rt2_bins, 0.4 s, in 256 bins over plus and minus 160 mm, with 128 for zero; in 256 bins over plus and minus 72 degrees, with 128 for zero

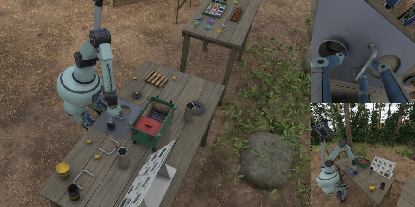R 292 -175 32, -1 17 -99, -1 99 17, 27, tips 0 -48 146, 3 5 144, -7 6 143. Base. Camera 1046 -1326 1575, -27 65 -71, 90 42 5

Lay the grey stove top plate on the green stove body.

0 128 128 153 128 128 128 204 128 128 128 128 128 128 128 128 128 128 128 128
